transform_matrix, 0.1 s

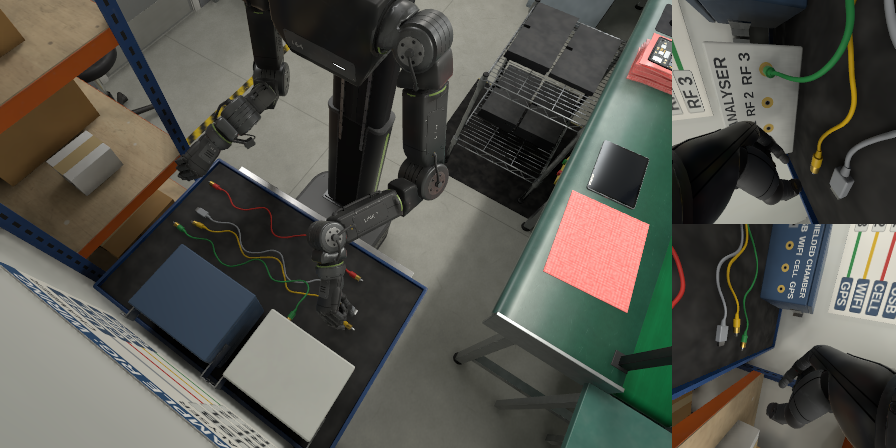R 472 -159 134, 35 -74 -57, 91 42 0, 13, tips 13 22 105, 13 57 106, 5 37 63, -8 34 56, -18 33 50. L 531 360 49, 0 74 -67, -100 0 0, 13, tips 13 -21 105, 13 -58 106, 6 -36 62, -9 -34 55, -18 -32 50. Base. Camera 718 435 958, -37 -23 -90, -57 82 3
right matrix: -0.240 0.907 0.346 0.472 0.521 0.421 -0.742 -0.159 -0.819 0.002 -0.574 0.134; gripper: 0.013; thumb: 0.013 0.022 0.105; index: 0.013 0.057 0.106; middle: 0.005 0.037 0.063; ring: -0.008 0.034 0.056; little: -0.018 0.033 0.050
left matrix: 0.003 -1.000 -0.001 0.531 -0.670 -0.003 0.743 0.360 -0.743 -0.002 -0.670 0.049; gripper: 0.013; thumb: 0.013 -0.021 0.105; index: 0.013 -0.058 0.106; middle: 0.006 -0.036 0.062; ring: -0.009 -0.034 0.055; little: -0.018 -0.032 0.050
base: 0.000 0.000 0.000

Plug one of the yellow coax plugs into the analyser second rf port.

right matrix: -0.241 0.907 0.345 0.472 0.521 0.421 -0.743 -0.158 -0.819 0.001 -0.574 0.134; index: 0.012 0.057 0.105; middle: 0.006 0.037 0.063; little: -0.018 0.032 0.050
left matrix: 0.016 -1.000 -0.013 0.531 -0.661 -0.021 0.750 0.359 -0.750 -0.003 -0.661 0.040; thumb: 0.013 -0.022 0.105; index: 0.012 -0.057 0.106; ring: -0.009 -0.035 0.055; little: -0.017 -0.033 0.049
base: 0.000 0.000 -0.001
